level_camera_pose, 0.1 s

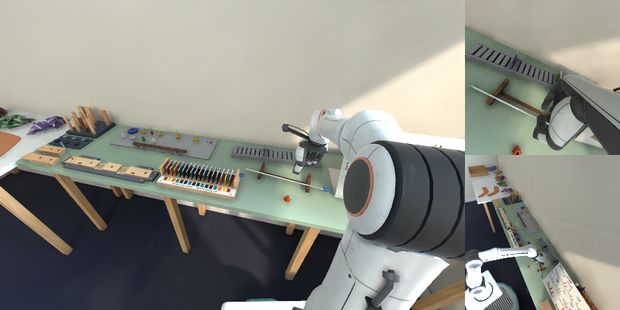R 273 552 585, -18 97 -15, 41 21 89, 6, tips 25 47 155, 25 87 157, 9 61 105, -14 57 94, -31 55 85. Camera 643, 0 62 78, 100 0 0
R568638396482597485541521589006t500500500i500500500m500500500r500500500l500500500

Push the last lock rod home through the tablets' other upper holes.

R568645396483597485541521589006i500500499l501501499
